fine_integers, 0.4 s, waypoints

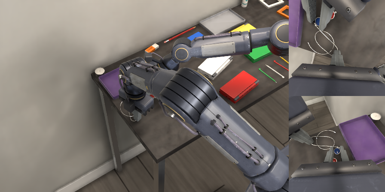R 617 257 16, 19 63 -76, 96 -28 0, 21. L 538 325 18, 1 0 -100, -96 -29 -1, 0. Camera -58 651 940, 55 -33 -77, -54 -84 -3
61735,25698,1648,-20880,-15604,-7806,2054,53825,32546,1750,-25227,18634,-51,0

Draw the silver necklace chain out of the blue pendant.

61726,25703,1668,-20887,-15601,-7813,16,51464,32586,1701,-25240,18645,1,0
